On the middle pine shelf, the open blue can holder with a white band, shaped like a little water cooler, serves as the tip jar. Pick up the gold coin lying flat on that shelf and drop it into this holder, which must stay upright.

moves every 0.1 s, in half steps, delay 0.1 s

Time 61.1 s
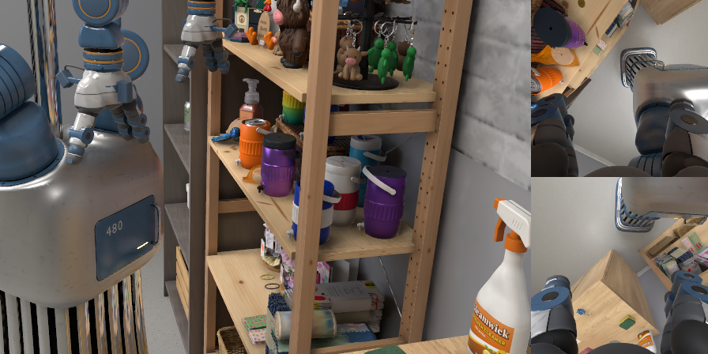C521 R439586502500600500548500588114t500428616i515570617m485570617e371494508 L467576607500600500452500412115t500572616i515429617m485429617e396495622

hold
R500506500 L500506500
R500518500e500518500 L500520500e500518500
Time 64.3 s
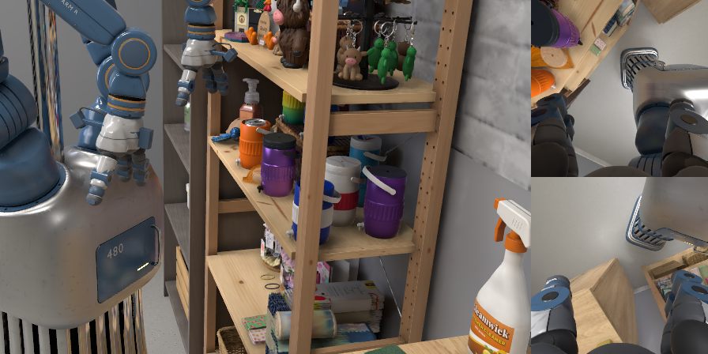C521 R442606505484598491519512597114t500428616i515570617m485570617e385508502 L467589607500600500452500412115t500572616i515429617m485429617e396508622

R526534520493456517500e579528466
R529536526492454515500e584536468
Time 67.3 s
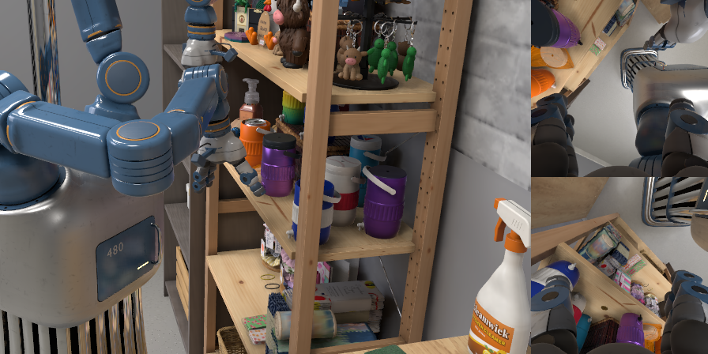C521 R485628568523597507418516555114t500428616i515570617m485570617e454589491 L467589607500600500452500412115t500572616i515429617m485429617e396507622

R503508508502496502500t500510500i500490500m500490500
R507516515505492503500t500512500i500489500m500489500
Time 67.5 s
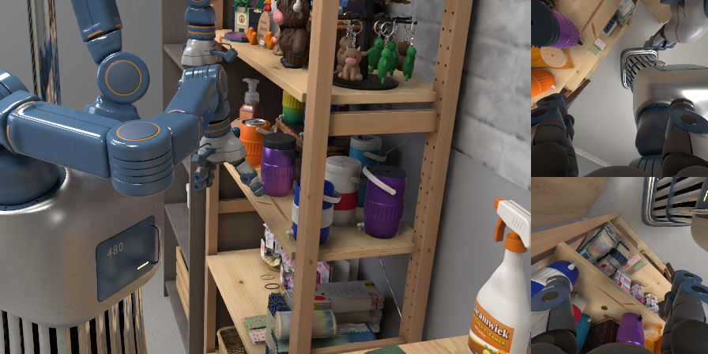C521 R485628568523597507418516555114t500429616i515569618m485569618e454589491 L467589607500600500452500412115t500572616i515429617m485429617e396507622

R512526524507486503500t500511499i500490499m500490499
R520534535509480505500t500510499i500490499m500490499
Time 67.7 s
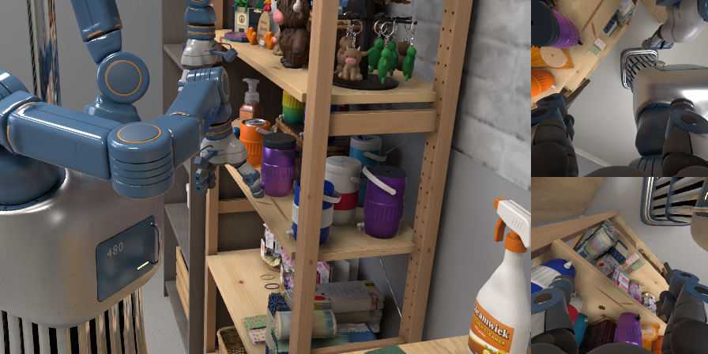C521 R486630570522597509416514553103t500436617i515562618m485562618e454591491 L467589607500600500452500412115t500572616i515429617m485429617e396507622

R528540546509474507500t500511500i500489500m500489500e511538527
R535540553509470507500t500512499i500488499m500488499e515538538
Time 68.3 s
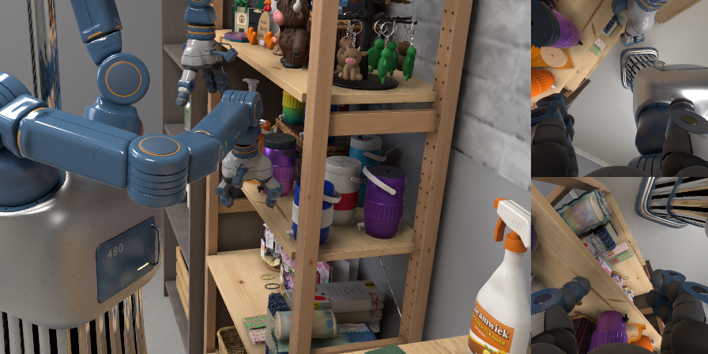C521 R498642585510597522403504526064t500456614i515543615m485543615e459598504 L467589607500600500452500412115t500572616i515429617m485429617e396508622

R572512557488474498500t500511497i500488497m500488497e524482605
R574508552483478497500t500510499i500489499m500489499e517476615
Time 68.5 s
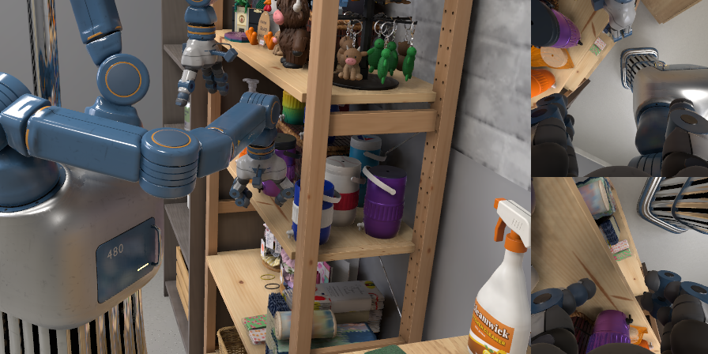C521 R505645592507598520401505515049t500463610i515535611m485535611e463598515 L467589607500600500452500412115t500572616i515429617m485429617e396508622

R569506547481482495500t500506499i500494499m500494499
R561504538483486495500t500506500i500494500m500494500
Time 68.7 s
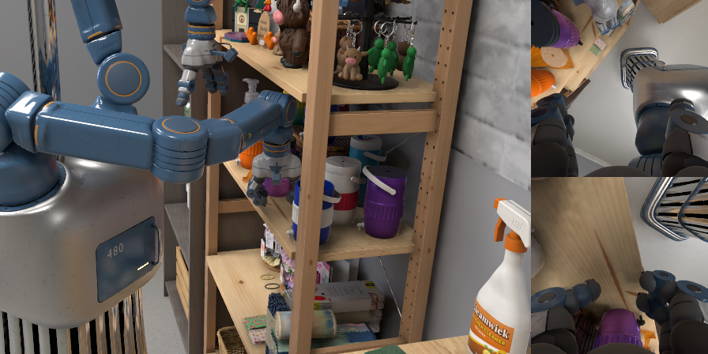C521 R514646598506599514400505506038t500469609i515529610m485529610e465595527 L467589607500600500452500412115t500572616i515429617m485429617e396508622

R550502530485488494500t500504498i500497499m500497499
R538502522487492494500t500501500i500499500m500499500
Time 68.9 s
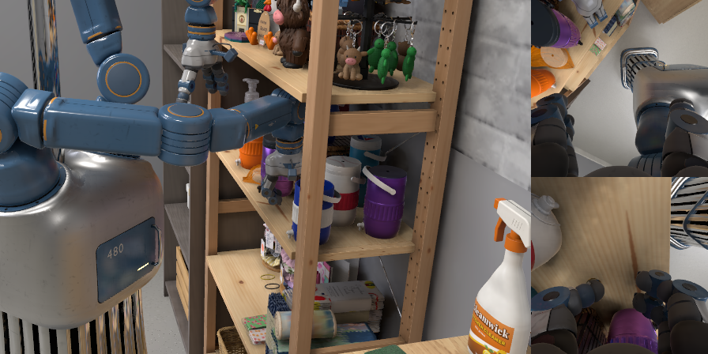C521 R520647602507599508400507499031t500472608i515526609m485526609e465592540 L467589607500600500452500412115t500572616i515429617m485429617e396508622

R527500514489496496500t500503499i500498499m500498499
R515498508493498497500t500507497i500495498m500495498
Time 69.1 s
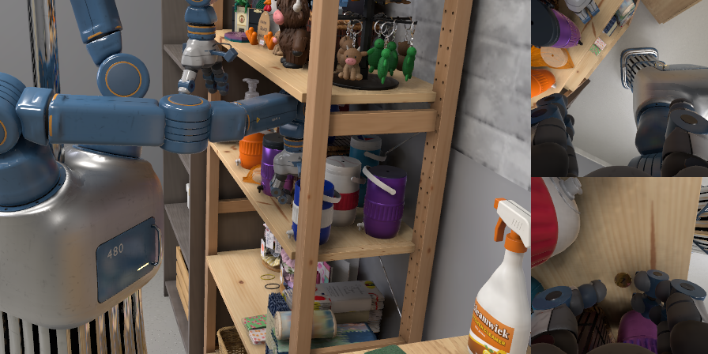C521 R525647604508600503400508495028t500474608i515525609m485525609e464591550 L467589607500600500452500412115t500572616i515429617m485429617e396508622

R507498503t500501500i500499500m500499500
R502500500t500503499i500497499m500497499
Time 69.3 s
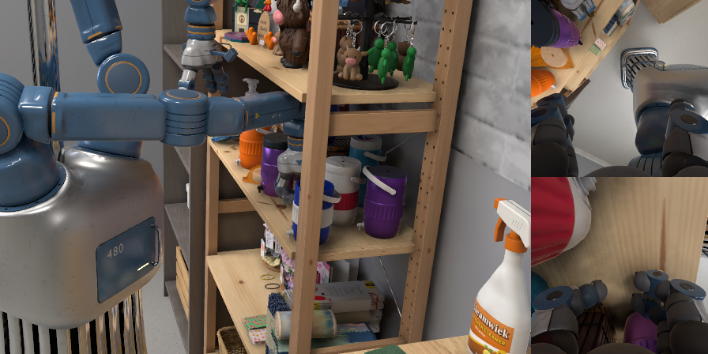C521 R526647605509600501401509494025t500476607i515524609m485524609e462590555 L467589607500600500452500412115t500572616i515429617m485429617e396508622

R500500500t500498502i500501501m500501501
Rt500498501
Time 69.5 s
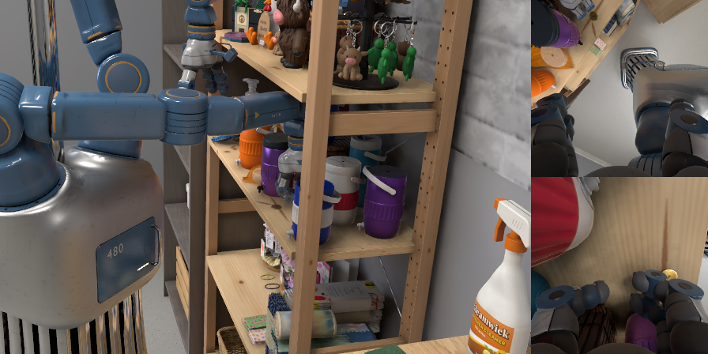C521 R527647605509600501401509494022t500477607i515523609m485523609e462590556 L467589607500600500452500412115t500572616i515429617m485429617e396508622

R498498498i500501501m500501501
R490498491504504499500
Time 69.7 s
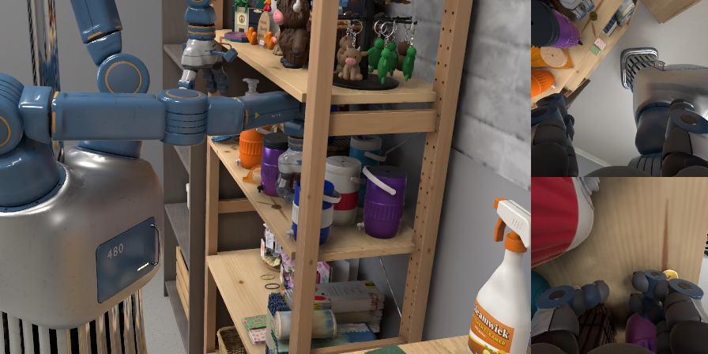C521 R527647605509600501401509494023t500477607i515523609m485523609e462590556 L467589607500600500452500412115t500572616i515429617m485429617e396508622

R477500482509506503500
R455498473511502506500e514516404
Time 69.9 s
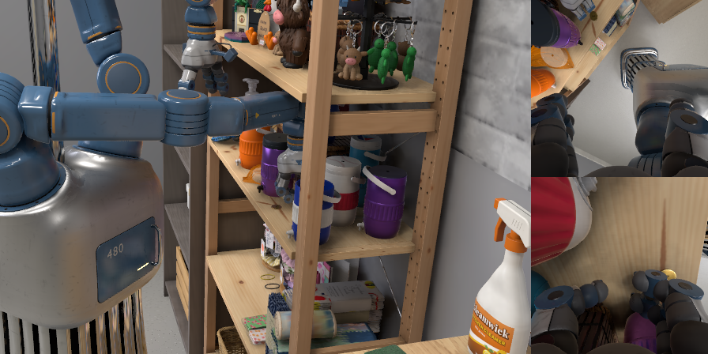C521 R526647605510600501401510495025t500476608i515523609m485523609e463590552 L467589607500600500452500412115t500572616i515429617m485429617e396508622

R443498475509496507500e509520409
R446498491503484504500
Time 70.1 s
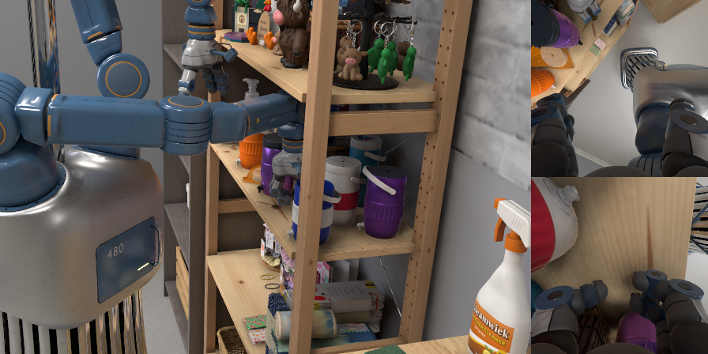C521 R522647602508600505400508497025t500475608i515523609m485523609e465592542 L467589607500600500452500412115t500572616i515429617m485429617e396508622

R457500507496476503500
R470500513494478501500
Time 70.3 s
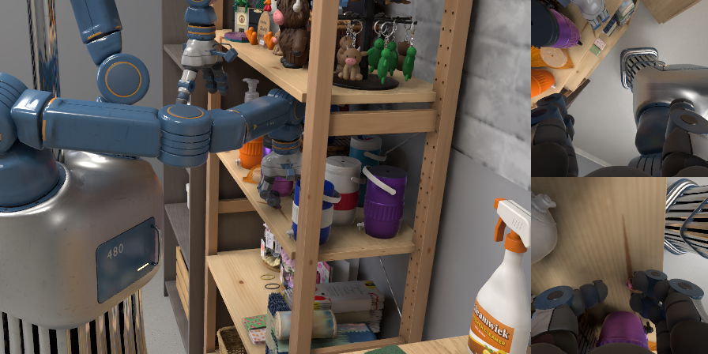C521 R516647600506600507401507492025t500475608i515523609m485523609e465593535 L467589606500600500452500412115t500572616i515429617m485429617e396508622

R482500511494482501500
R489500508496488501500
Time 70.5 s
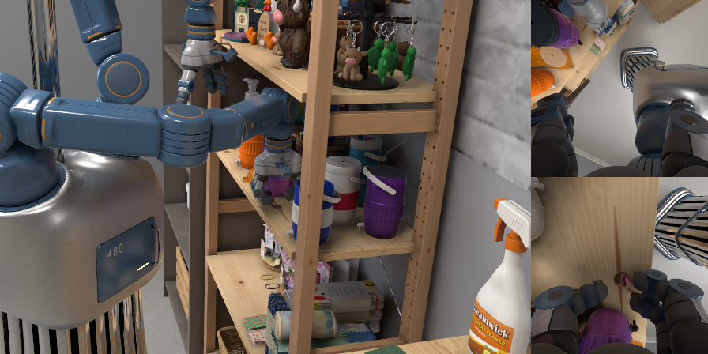C521 R512647602505600506402506483025t500475608i515523609m485523609e465593535 L467589607500600500452500412115t500572616i515429617m485429617e396508622

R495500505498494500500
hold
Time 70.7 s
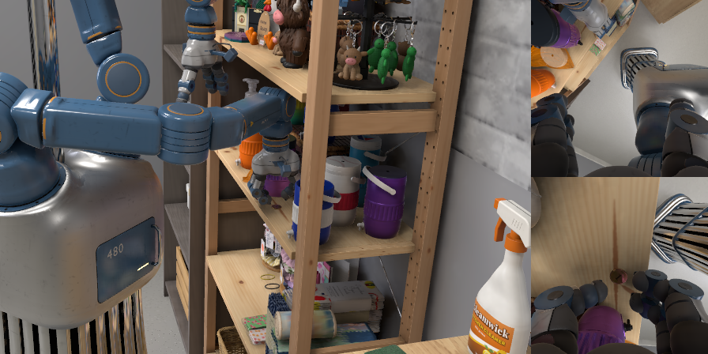C521 R511647603505600504403506478025t500475608i515523609m485523609e465592536 L467589607500600500452500412115t500572616i515429617m485429617e396508622

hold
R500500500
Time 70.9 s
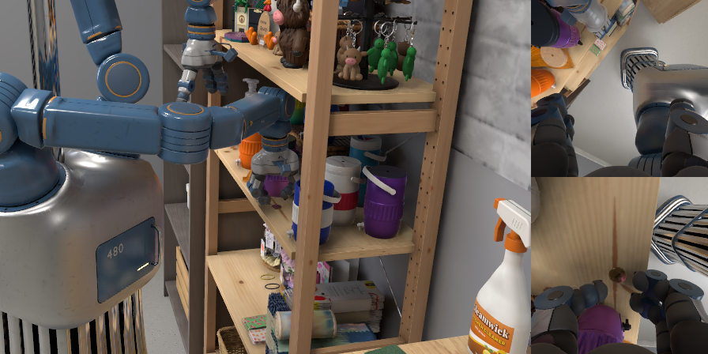C521 R511647603505600504403506477025t500475608i515523609m485523609e465592537 L467589607500600500452500412115t500572616i515429617m485429617e396508622

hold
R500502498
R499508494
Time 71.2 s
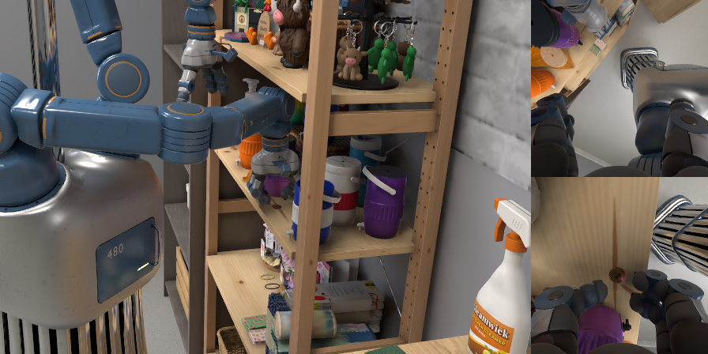C521 R511647603505600504403506477025t500475608i515523609m485523609e465592537 L467589607500600500452500412115t500572616i515429617m485429617e396508622

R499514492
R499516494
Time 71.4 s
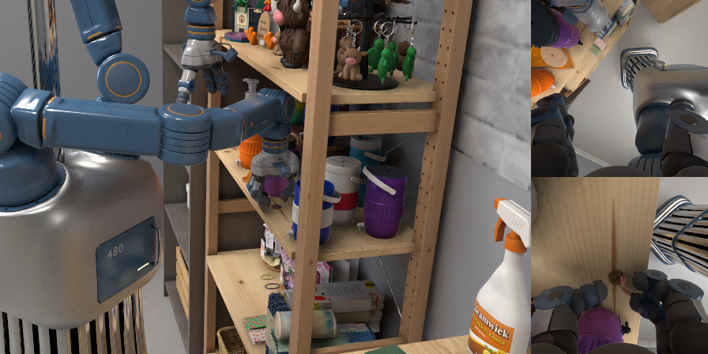C521 R511648602505600504403506477025t500475608i515523609m485523609e465593536 L467589607500600500452500412115t500572616i515429617m485429617e396508622

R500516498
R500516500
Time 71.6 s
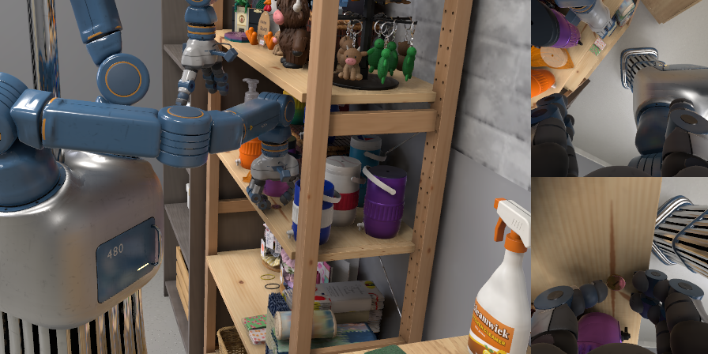C521 R511650602505600504403506477025t500475608i515523609m485523609e465593535 L467589607500600500452500412115t500572616i515429617m485429617e396508622

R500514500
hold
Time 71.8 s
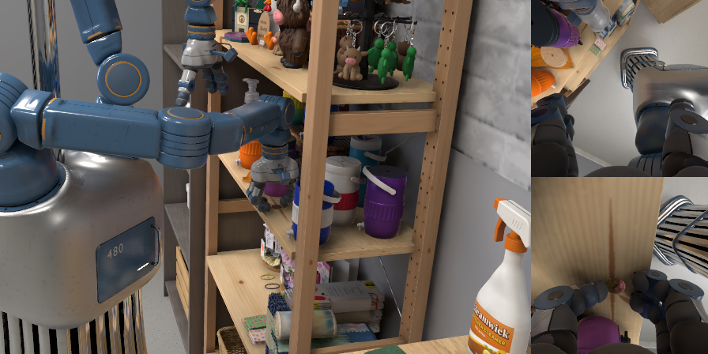C521 R510651602505600504403506477025t500475608i515523609m485523609e465594535 L467589607500600500452500412115t500572616i515429617m485429617e396508622

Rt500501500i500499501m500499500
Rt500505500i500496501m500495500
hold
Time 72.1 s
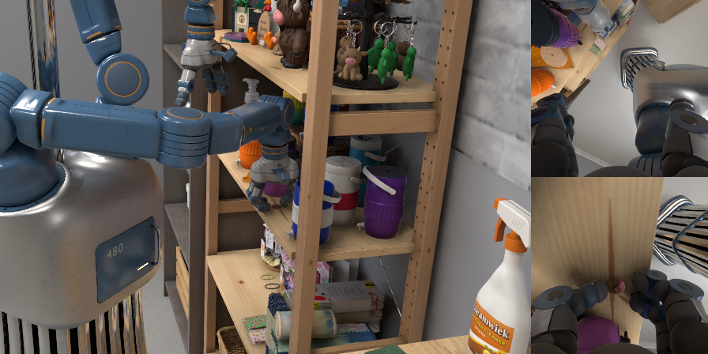C521 R510651602505600504403505477024t500475608i515523609m485523609e465594535 L467589607500600500452500412115t500572616i515429617m485429617e396508622

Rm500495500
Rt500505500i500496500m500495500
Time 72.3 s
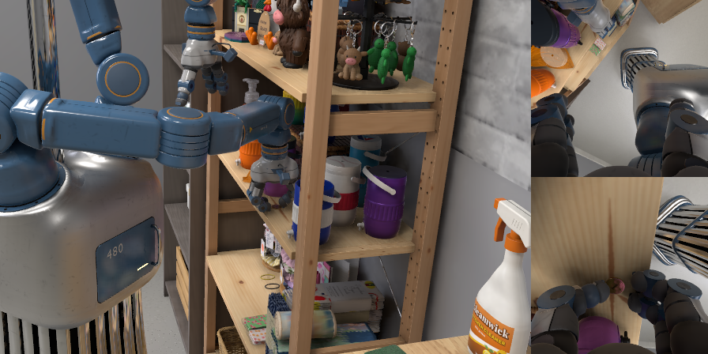C521 R510651602505600504403505477019t500478608i515521609m485520609e465594536 L467589607500600500452500412115t500572616i515429617m485429617e396508622

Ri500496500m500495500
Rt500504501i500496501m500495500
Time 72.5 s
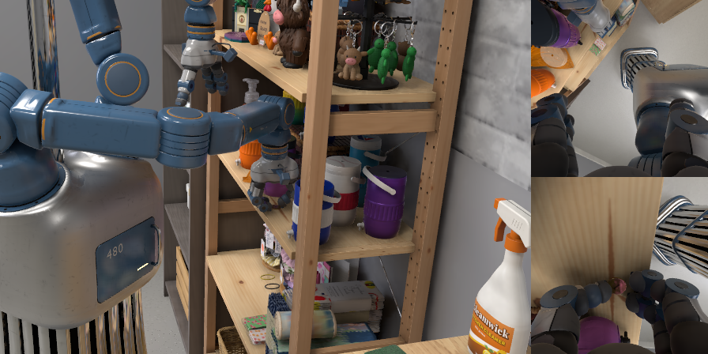C521 R510651602505600504403505477015t500480607i515519609m485518609e465594536 L467589607500600500452500412115t500572616i515429617m485429617e396508622

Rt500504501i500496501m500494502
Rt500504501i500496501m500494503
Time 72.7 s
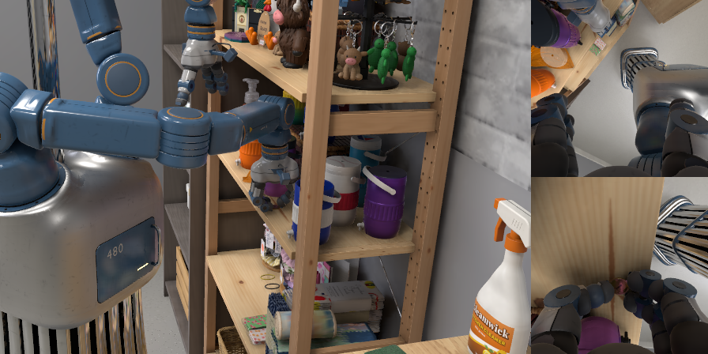C521 R511651602505600504403505477010t500483607i515517609m485515609e465594536 L467589607500600500452500412115t500572616i515429617m485429617e396508622

Rt500500499i500500499m500499498
Rt500501498i500500498m501500497
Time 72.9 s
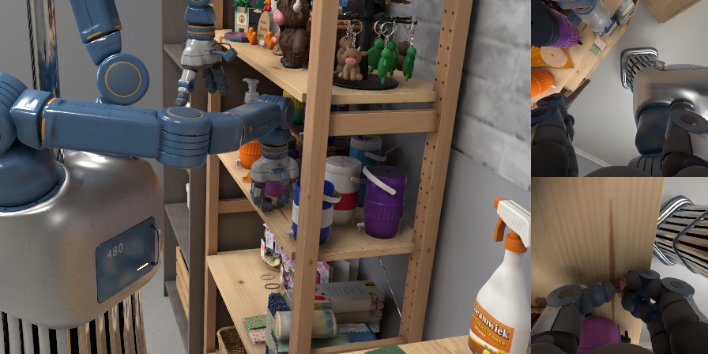C521 R511651602505600504403506477008t500484609i515516610m484513611e465594535 L467589607500600500452500412115t500572616i515429617m485429617e396508622

R500504500e501510504
R498494500i499500500m502501499
